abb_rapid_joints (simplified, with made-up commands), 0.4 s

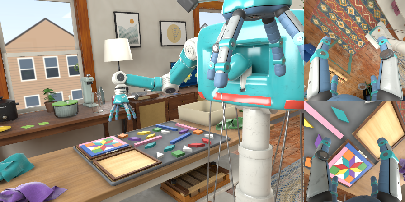R joints -16 51 30 97 66 -102 -13, 222 -600 177, 10 19 -98, 99 -4 10, 126, tips 0 -73 123, 72 0 123, 0 72 123, -72 0 123. L joints 86 55 -62 75 -85 105 -52, 497 291 448, 0 1 -100, -1 -100 -1, 126, tips 0 73 123, 73 0 123, 0 -73 123, -73 0 123. Torso joints 589. Base. Camera 804 466 479, -58 -79 -18, -80 60 -7
T_ROB_R: MoveAbsJ [-15.8,51.2,30.2,97.5,65.8,-102.1,-12.8], v10, fine, tool0;
T_ROB_R: g_MoveTo 126.1;
T_ROB_R: Set_thumb [0.0,-72.6,123.2];
T_ROB_R: Set_index [72.4,0.0,123.3];
T_ROB_R: Set_middle [0.0,72.4,123.3];
T_ROB_R: Set_ring [-72.4,0.0,123.3];
T_ROB_L: MoveAbsJ [86.5,55.0,-61.9,74.7,-85.2,105.2,-51.8], v10, fine, tool0;
T_ROB_L: g_MoveTo 126.1;
T_ROB_L: Set_thumb [0.0,72.7,123.1];
T_ROB_L: Set_index [72.8,0.0,123.1];
T_ROB_L: Set_middle [0.0,-72.8,123.1];
T_ROB_L: Set_ring [-72.8,0.0,123.1];
Set_torso [589.1];
Set_base [0.0,0.0,0.0];

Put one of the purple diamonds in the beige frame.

T_ROB_R: MoveAbsJ [-26.0,52.9,37.7,98.5,63.0,-102.1,-12.6], v300, fine, tool0;
T_ROB_R: Set_thumb [0.0,-72.5,123.2];
T_ROB_R: Set_middle [0.0,72.3,123.3];
T_ROB_L: MoveAbsJ [86.5,55.0,-61.9,74.6,-85.2,105.2,-51.8], v10, fine, tool0;
